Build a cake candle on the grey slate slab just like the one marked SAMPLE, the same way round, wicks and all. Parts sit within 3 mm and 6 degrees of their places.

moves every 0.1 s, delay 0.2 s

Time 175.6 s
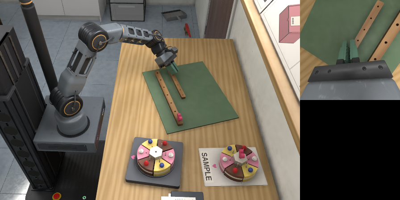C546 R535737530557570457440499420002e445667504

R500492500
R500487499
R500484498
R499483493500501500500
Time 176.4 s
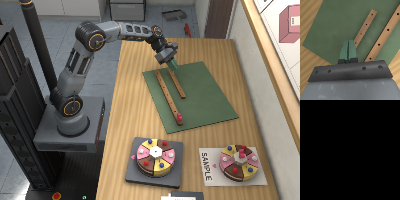C546 R534730526556570456439499421001e442664501

R484485432500512501500
R482485429500514500500
R482487428500515500500
R481489428500516500500
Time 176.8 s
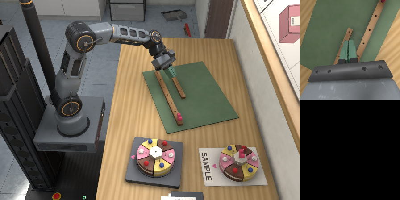C546 R528724503549571449429499430001e434658490

R481491427500517500500
R480492427500518499500
R480494427500519499500
R480496428499520500500
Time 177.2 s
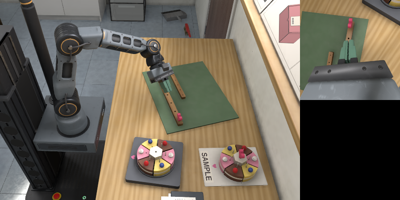C546 R521719473537571440415500447001e425655482

R479498428499520500500
R479500428500520500500
R479502430500520500500
R482503438500518501500
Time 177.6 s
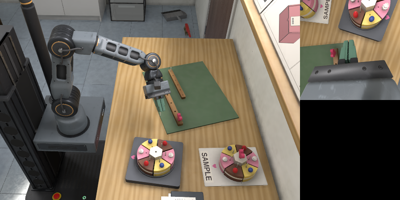C546 R512717443521571432404501472001e421654477

R485503449499515501500
R490505465499510501500
R495508481499505500500
R498509493500502500500
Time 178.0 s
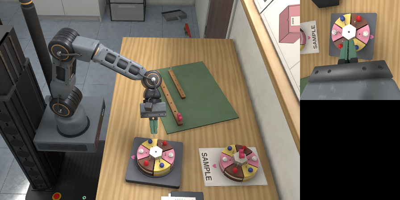C546 R504718417503571430400500496001e425655473

R500508498
R501505500
hold
R500501500
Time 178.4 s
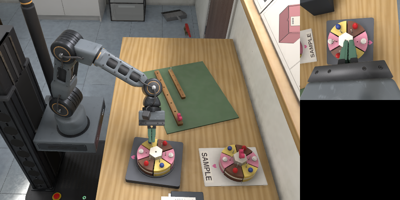C546 R503721412499571430400500501001e427655471

hold
hold
hold
hold
